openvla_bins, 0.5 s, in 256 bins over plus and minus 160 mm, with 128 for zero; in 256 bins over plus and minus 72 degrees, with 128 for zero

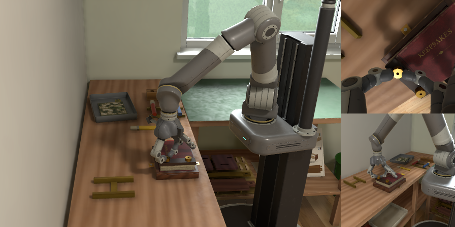R -14 173 1602, -4 91 42, 63 -30 71, 16, tips 0 -21 157, 30 123 158, 0 18 160, -30 126 156. Base. Camera 913, 3 -91 -42

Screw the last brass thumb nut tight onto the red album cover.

128 128 128 127 147 137 1 128 125 130 128 128 128 128 133 132 128 128 128 128 128 128
